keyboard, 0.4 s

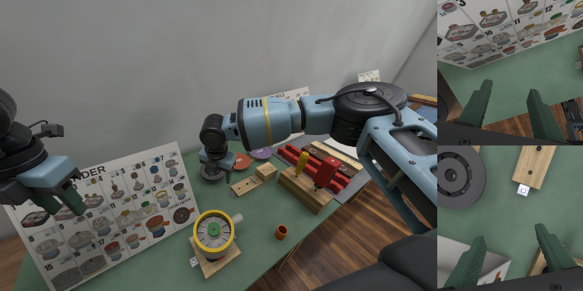R 3 421 383, 7 99 12, 89 -1 -45, 62. L -307 286 175, 0 100 -1, 100 0 -5, 44. Base. Head -16 36. Camera 565, 0 59 80, 100 0 0

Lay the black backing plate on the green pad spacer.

R> a11 f34 w75 i2 e27 l1
